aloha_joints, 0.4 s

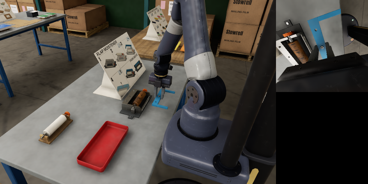R joints 43 33 118 1 29 -134, 288 -209 75, 0 0 -100, -100 -1 0, 26. Torso joints 589. Base. Camera 47 679 684, 32 -78 -54, -92 -38 1
[0.744, 0.570, 2.060, 0.009, 0.511, -2.337, 0.23, 0.589, 0.000, 0.000, 0.000]

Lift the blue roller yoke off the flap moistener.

[0.862, 0.764, 1.848, -0.004, 0.529, -2.444, 0.00, 0.589, 0.000, 0.000, 0.000]
